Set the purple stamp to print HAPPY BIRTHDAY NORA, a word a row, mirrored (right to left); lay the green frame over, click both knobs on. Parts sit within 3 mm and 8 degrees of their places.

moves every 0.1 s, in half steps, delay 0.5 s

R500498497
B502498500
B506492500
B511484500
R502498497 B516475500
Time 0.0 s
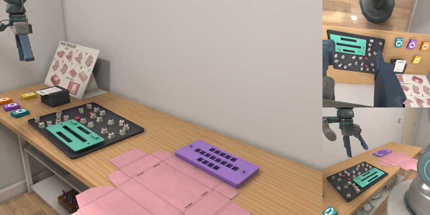C523 R359578552501600500441500581090e311456492

B522468500
B527461501
B530455501
B533451501
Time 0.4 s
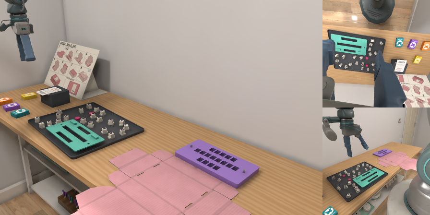C523 R363578551501600500441501581090e315456491

B536447500
B538444500
B539443501
B539443501
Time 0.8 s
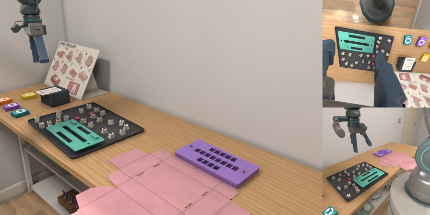C523 R381578545501600500441501581090e334456485

B538444501
B537447500
B534451500
B531455500
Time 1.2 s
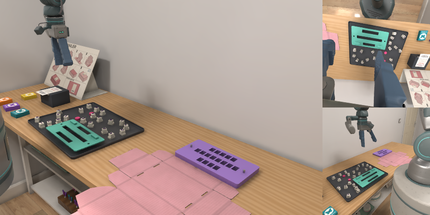C523 R408578535501600500441500581090e360456475

B527460501
B522467501
B517475500
B512483500
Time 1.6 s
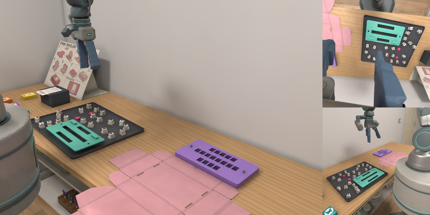C523 R434578526501600500441500581090e387456465

B507491500
hold
hold
hold
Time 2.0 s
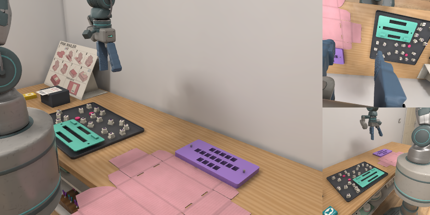C523 R451578519501600500441500581090e403456459

hold
hold
R500502497
R498512499e502516501
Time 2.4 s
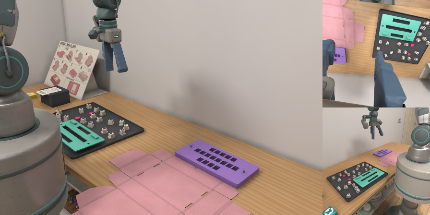C523 R453578519501600500441500581090e406456459

R498530499e502534501
R498544496e503544502
R500550497e505544506
R500546497e504542505
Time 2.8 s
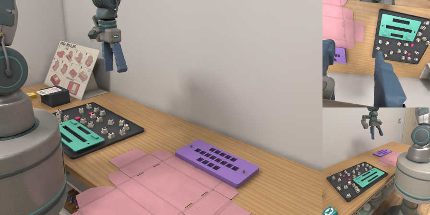C523 R453578519501600500441500581090e406456459

R498540499e503542502
R498536499e500542500
R498538499e502542501
R500538497e500542500
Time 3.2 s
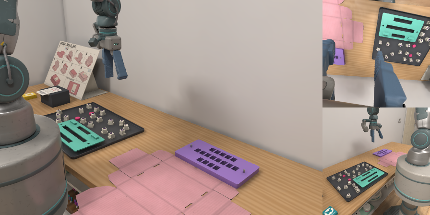C523 R453587519501600500441500581090e407464460

R500528497e496540495
Re496526495
hold
R498498499
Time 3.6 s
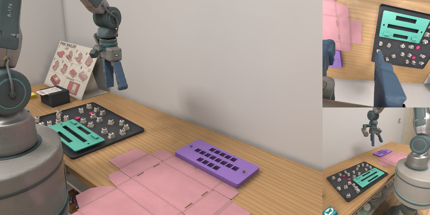C523 R453596519501600500441500581090e407473460

hold
hold
R490506508500496500460
R480518518500492500460
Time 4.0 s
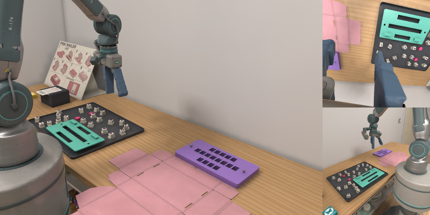C523 R453600519501600500441500581090e406479458

R468534531500484500460
R456548545500474500460
R445558557500464500473
R441566563502456501500
